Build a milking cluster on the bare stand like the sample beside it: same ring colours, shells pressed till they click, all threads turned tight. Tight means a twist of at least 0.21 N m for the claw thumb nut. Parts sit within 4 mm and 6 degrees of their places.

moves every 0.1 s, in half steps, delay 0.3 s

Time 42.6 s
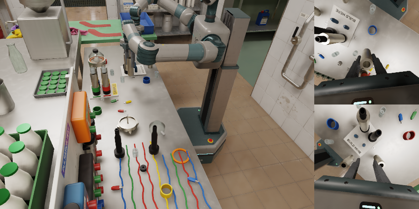C539 R464680648500600500420500560052e501602725 L459680574500600500576500435042e492618496

hold
hold
R498498512 L502480498
R493498527 L502460500
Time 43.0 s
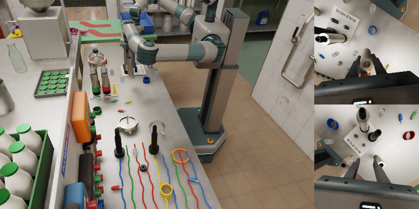C539 R464680648500600500420500560052e501602725 L459680574500600500576500435042e492618496

R483498554 L500424510
R474498578 L497396524
R465498605 L489378553500502500500
R457498626e550522557 L482376578500508500500
R452498637 L481400588500532500500
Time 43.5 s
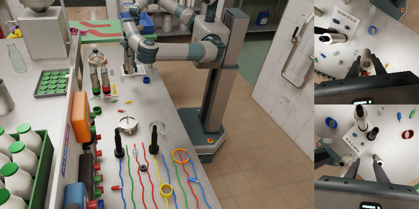C539 R463680653500600500420500560052e504604729 L459673575500600500576500435042e492613498

R452498641 L481428584500560500500
R456498630 L484452580500584502500e484478589
R461498613 L482464580502594500500e491468588
R471498586 L480468592502598502500e492466602
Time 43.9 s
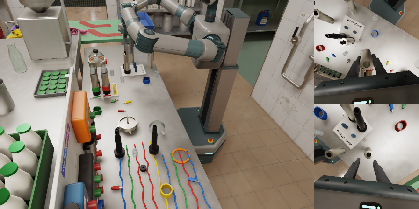C539 R454680676500600499420501560052e512608738 L456654588501600500566499425042e489604512

R480498561 L475468605502598500500e493476619
R491496537 L472470619500596502500e493490637
L472470623500594502500e499494647
R499496506 L475474605500588502500
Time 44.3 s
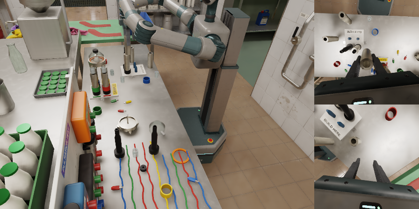C539 R449680691500600499420501560052e517610743 L452649602501600500520500402042e488599527

L481480584502578502500
L485490564502562500500
L489500553502546500500
L491516545
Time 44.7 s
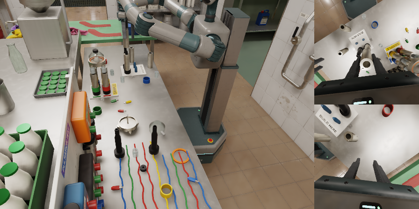C539 R448680694500600500420500560052e518611743 L448645620501600499471500404042e488598548

L495530536
L498534522500504502500
L498528508
L502516500
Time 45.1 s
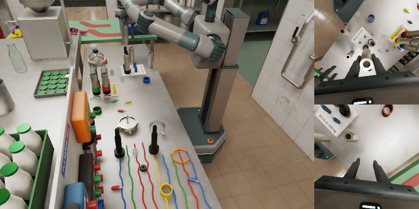C539 R448680694500600500420500560052e518611743 L446647629501600500453500412042e488600558

hold
hold
hold
L502506500
